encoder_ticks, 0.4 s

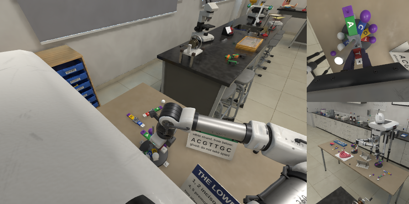R joints 28 93 -91 141 -92 78 22, 465 245 124, -1 16 -99, 100 2 -1, 21. Torso joints 683. Base. Head 44 43. Camera 230 57 660, 53 51 -68, 69 -72 0
2361,3111,1012,3648,1005,2938,2302,21,683,0,0,2048,2547,2537

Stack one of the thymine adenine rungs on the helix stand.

2357,3103,993,3644,985,2931,2302,1,683,0,0,2048,2546,2537
